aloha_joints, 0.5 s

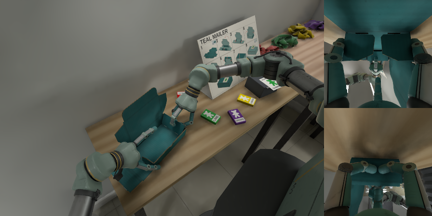R joints 76 45 -89 92 -87 65 43, 518 -120 26, -1 63 -78, -90 32 28, 16, tips 0 -12 129, 9 5 129, -23 13 133. L joints 60 42 -69 97 -89 59 55, 514 51 56, 6 -81 -58, 84 35 -41, 142, tips 0 83 146, 73 -42 146, -70 -41 147. Torso joints 364. Base. Camera 200 252 675, 49 -46 -74, -71 -70 -4
[1.049, 0.732, -1.202, 1.690, -1.561, 1.026, 0.967, 1.00, 0.000, 0.083, 0.146, 0.073, -0.042, 0.146, -0.070, -0.041, 0.147, 1.324, 0.777, -1.554, 1.607, -1.517, 1.131, 0.758, 0.11, 0.000, -0.012, 0.129, 0.009, 0.005, 0.129, -0.023, 0.013, 0.133, 0.364, 0.000, 0.000, 0.000]

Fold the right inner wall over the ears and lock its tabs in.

[1.050, 0.731, -1.202, 1.689, -1.561, 1.025, 0.967, 0.94, 0.000, 0.080, 0.147, 0.068, -0.039, 0.148, -0.071, -0.041, 0.147, 1.627, 0.490, -1.886, 1.641, -1.936, 1.458, 1.163, 0.00, 0.000, -0.011, 0.129, 0.005, 0.003, 0.127, -0.009, 0.005, 0.127, 0.364, 0.000, 0.000, 0.000]
